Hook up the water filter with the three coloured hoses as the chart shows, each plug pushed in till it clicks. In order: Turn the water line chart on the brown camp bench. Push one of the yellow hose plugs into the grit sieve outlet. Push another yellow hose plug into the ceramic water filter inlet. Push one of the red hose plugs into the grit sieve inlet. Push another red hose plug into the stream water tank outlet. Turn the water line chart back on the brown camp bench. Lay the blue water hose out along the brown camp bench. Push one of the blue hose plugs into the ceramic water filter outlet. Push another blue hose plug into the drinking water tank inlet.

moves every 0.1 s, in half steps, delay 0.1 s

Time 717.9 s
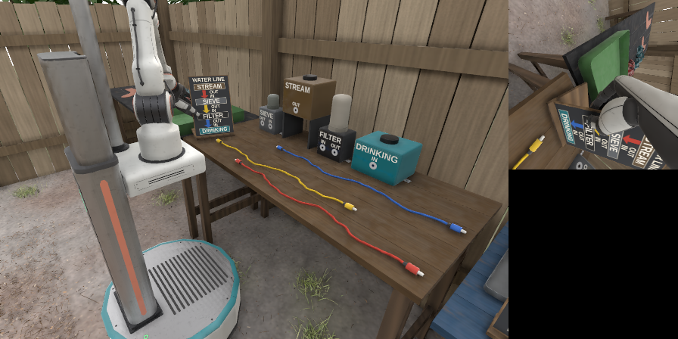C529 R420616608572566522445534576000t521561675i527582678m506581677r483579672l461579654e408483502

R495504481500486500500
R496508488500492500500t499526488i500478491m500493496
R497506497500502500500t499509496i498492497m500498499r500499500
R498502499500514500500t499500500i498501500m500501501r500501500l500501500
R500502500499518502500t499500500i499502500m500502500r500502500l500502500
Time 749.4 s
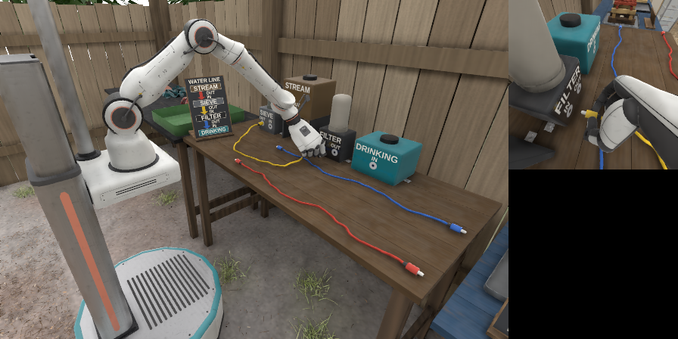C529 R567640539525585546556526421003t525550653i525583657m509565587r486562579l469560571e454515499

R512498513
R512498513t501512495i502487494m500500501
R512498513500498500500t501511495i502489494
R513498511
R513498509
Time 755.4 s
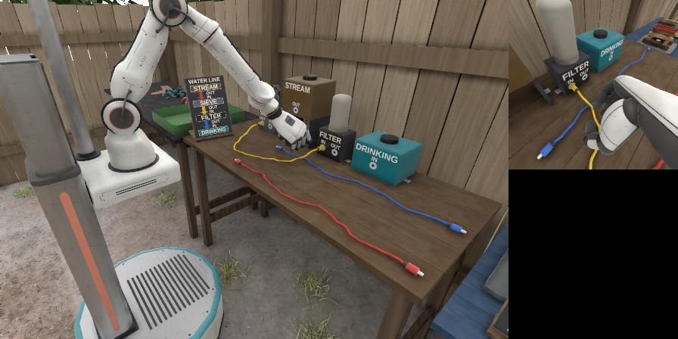C529 R536626532504586550592517463016t524540654i525594657m509562605r486557594l470555584e432493484

R420514491501464496500
R420516491501462496500
R424514490501462496500
R429512490501464496500
R433510491503464497500
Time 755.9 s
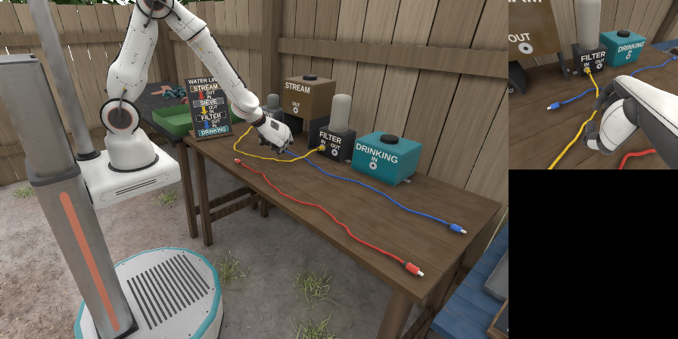C529 R515629529491586550599512497016t524540654i525594657m509562605r486557594l470555584e426489478

R437510491503464497500
R440510490503462497500
R442508490503462497500
R440510490503464497500
R442510490504464495500
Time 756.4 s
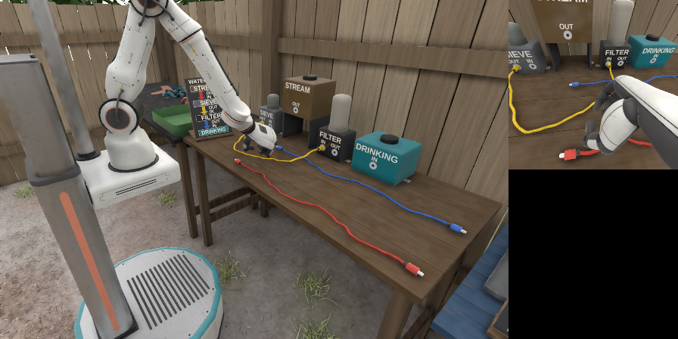C529 R497631527479586546595507531016t524540654i525594657m509562605r486557594l470555584e426489474

R442514488504464495500
R447518488506468496500
R455522489505472498500
R469526492505480498500
R482528495503488499500
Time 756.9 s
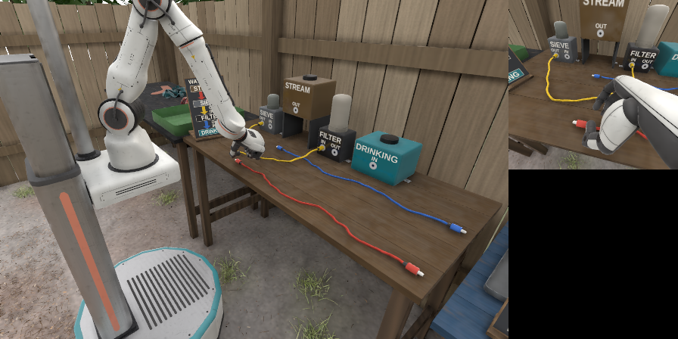C529 R482636524470585542582501557016t524540654i525594657m509562605r486557594l470555584e432491471

R491520496502494501500
R496508499
hold
hold
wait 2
R501500498
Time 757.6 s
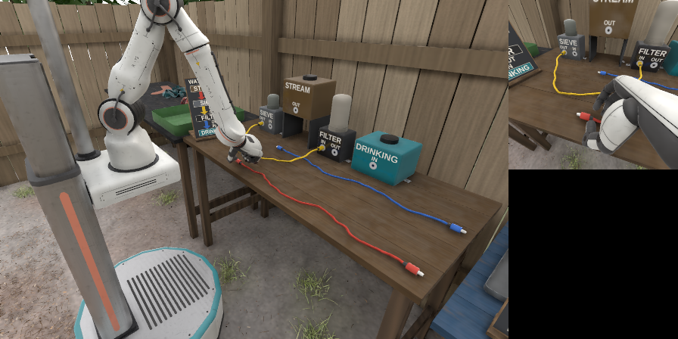C529 R481639523468585542580500560016t524540654i525594657m509562605r486557594l470555584e435493471

hold
hold
hold
R497514514500498500500
R494528526i500499499
R494534528500498500500i500499500
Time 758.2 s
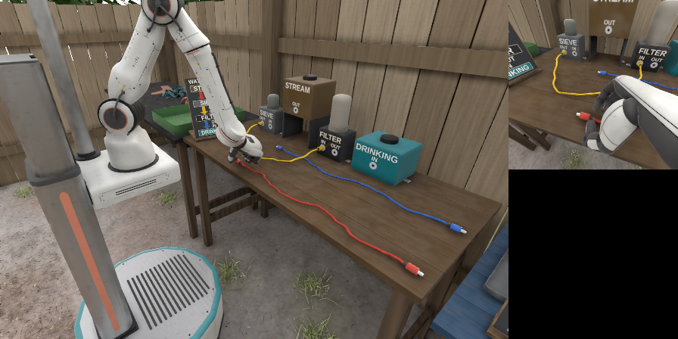C529 R480642525467585542579500561016t524540654i525594657m509562605r486557594l470555584e438495473

R495532519
R498526512t500502499i500498499m500500499r500500499l500500499
R498520506t500502501i500498500m499500500r500500501l500500501
R497514501t500502500i500497499r499500500l500501500
R498510499t501507498i501492497m500500496r500501497l500501497
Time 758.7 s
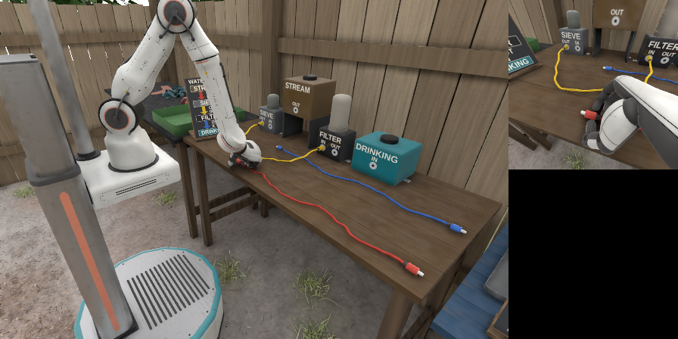C529 R480649529467585542579500562013t525542654i525591656m509562605r486557594l470555585e444499475

R498510499t501517494i503484493r500500496l501500496
R499510502500500500500t501525489i504477488m501500495r500500496l501501496
R499506502t501522491i504480491m500500495r500500496l501501496
R498504499r500500496
Rt501521491i504481491m500500496r500501496l500501497
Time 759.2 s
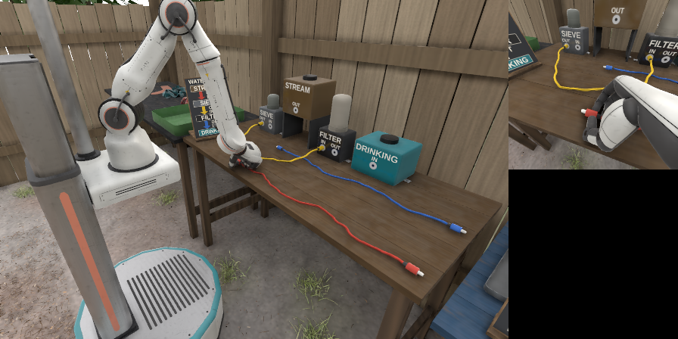C529 R480650529467585541579500562001t527550652i526583653m509562597r486557588l470557579e444500475

Rm500500496r500501496l500501497
R497496501t501521490m500500496r500501496l500501497
R497486501m500501496r500501496l500501497
R497470501t501519490m500501497l500501497
R498460499t501515493i503484492m500501497r499501497l500501497
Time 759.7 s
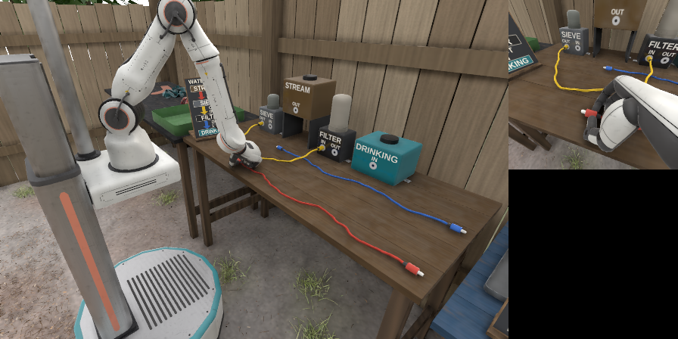C529 R480648529467585542579500562001t526551652i526584654m509562591r486559581l469559574e441498475

R498466499t500511495i502488494m500501496r499501497l500501497
R500476500t500510495m500502498r499502498
R500486500i502489494
Rt500507497i501492496r500502500l500500501
hold
